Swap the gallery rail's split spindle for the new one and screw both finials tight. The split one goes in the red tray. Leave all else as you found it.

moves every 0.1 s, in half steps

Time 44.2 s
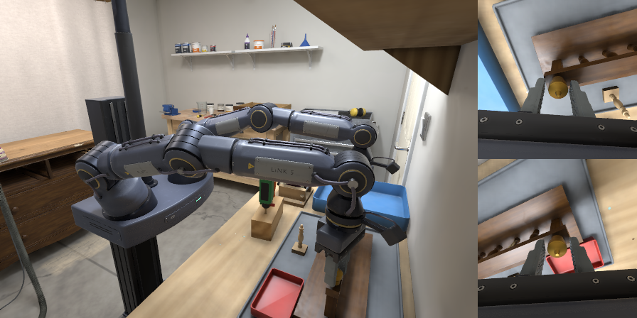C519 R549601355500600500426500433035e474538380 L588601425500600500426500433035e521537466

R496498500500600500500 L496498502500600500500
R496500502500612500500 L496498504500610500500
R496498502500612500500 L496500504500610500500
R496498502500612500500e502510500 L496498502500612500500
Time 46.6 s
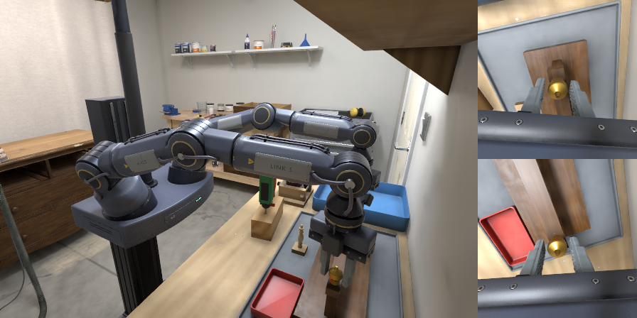C519 R548601354500600500564500423035e475536384 L588601425500600500563500423035e524539470

R496498502500588500500 L496500502500588498500
R496498500500548500500 L496498502500548498500
hold
R496500502
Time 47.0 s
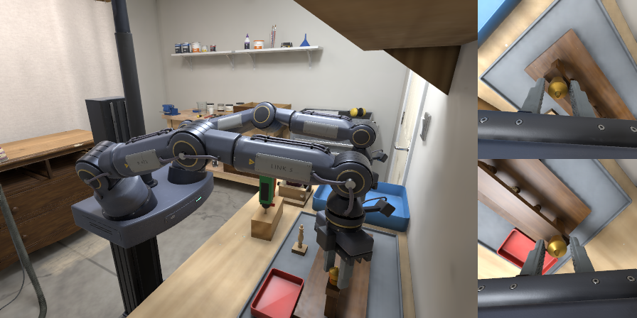C519 R549601354500600500528500404035e476537385 L588601425500600500528500404035e524538471

R496498502500498500483 L496500502500498500483
hold
hold
hold
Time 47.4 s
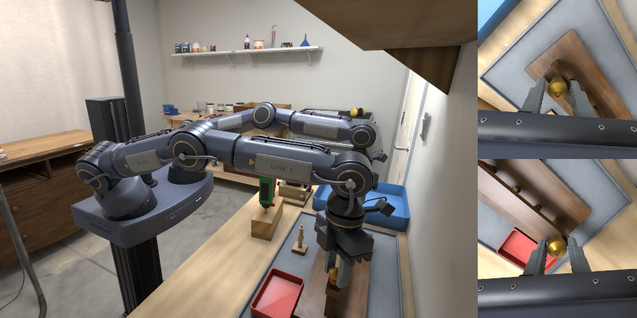C519 R549601355500600501529501404026e476537385 L588601425500600500528500404031e524538471

L496498502
hold
R496498502500476498491 L496498502500476500500
R496498502500434498500 L496498502500434500491
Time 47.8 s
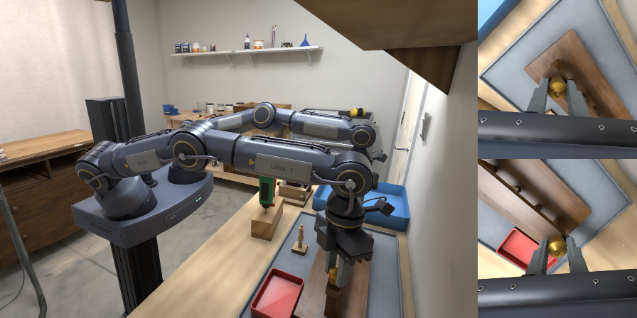C519 R549601355500600501534500406025e476536385 L588601424500600500533500406026e524538470

R496498502498402500500 L496498502500402500500
R496498502498390500500 L496498502500390500500
R496498502498388500500 L496498502500388500500
R496498502500388500500 L496498502500388500500
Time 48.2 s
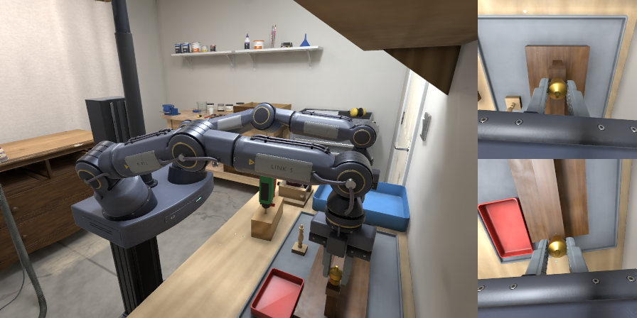C519 R549601355500600500583500444025e475537384 L588601425500600500583500444025e523538470

R496498502500388498500 L496498502500388500500
R496498502500386498500 L496498502500386500500
R496498502500388500500 L496498502500388500500
R496498502500388500500 L496498502500388500500e502510502
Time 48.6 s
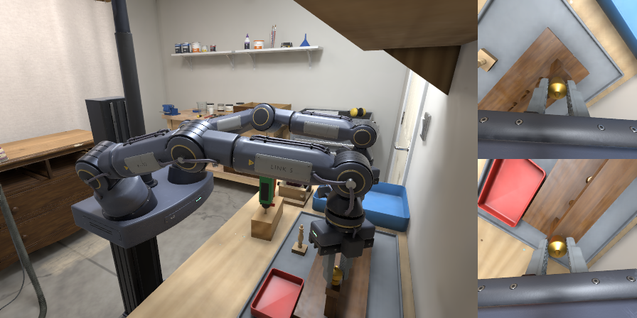C519 R549601355500600500596500530025e475537383 L588601425500600500596500529025e523538469

R496498502500388498500 L496498502500388498500
R496498502500388498500 L496498502500386500500
R496498502498386500500 L498498502500386500500
R496498502500388500500 L498498502500388498500
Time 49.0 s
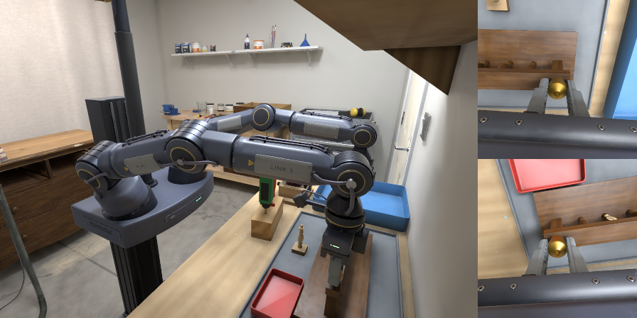C519 R549601355500600500554500584025e475537382 L588601424500600500554500584025e523539469

R496498502500388500500 L498498502500388498500
R496498500498386500500 L496498502500388498500
R496498500498388500500 L496498502500390498500
R496498500500388500500 L496498504500388500500
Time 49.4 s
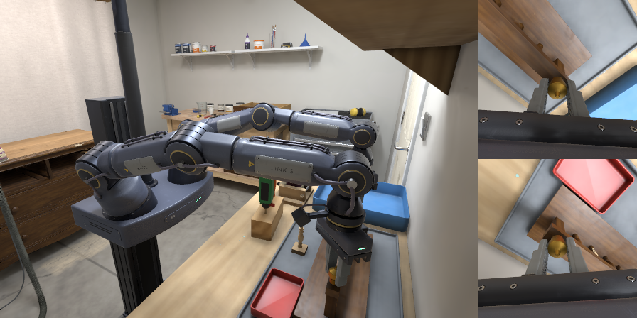C519 R549601355500600501468499595025e475537381 L588601424500600500469500595025e522537468

R496498500500390498500 L496498504500388500500
R496498500498388498500 L496498504500386500500
R496498500498388498500 L496496504500388500500
R496498500498386498500 L496496504500386500500
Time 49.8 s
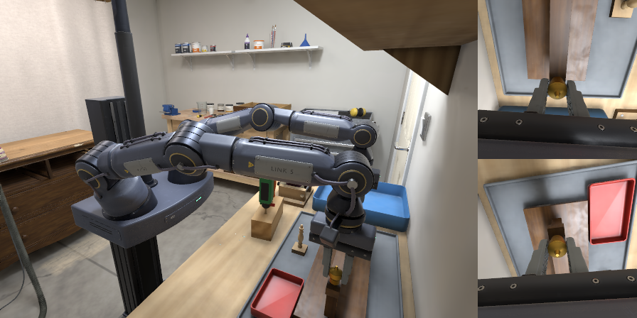C519 R549601355500600501415500553025e474538381 L588601424500600500415500553025e522537468

R496498500498388498500 L496496504500388500500
R496498500498388498500 L496498502500388500500
R496498500498388500500 L496498502502388500500
R496498502498388500500 L496498502502388500500
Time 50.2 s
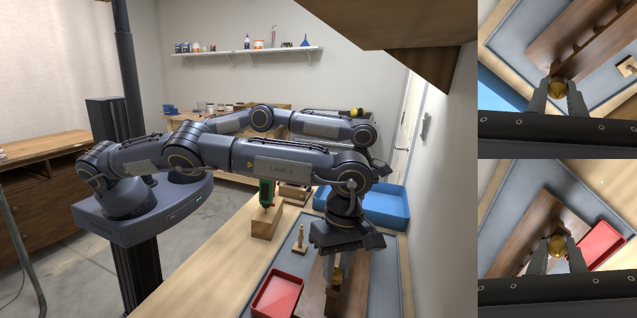C519 R548601355500600500406500467025e474538380 L588601424500600500406500467025e522538467

R496494502500412500500 L496494502500412498500
R496486502500452500500 L496486502500452498500
R496480502 L496480502
R496478502 L496480504
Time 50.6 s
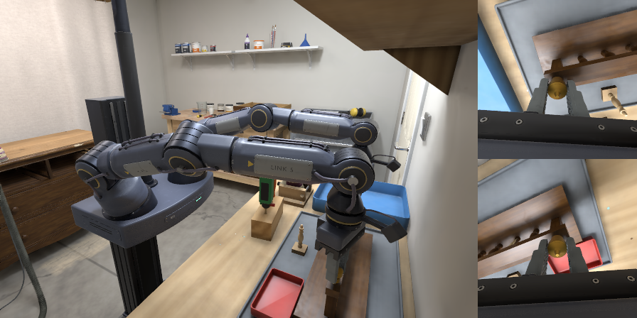C519 R548599354500600500426500432025e474538380 L588599424500600500426500433025e521537466

R496484502 L496484504
hold
hold
hold
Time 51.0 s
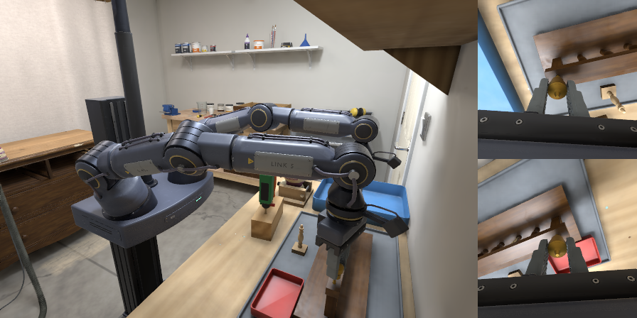C519 R548597354500600500426500433025e474537380 L588597425500600500426500433025e521536467

hold
hold
hold
L494498504
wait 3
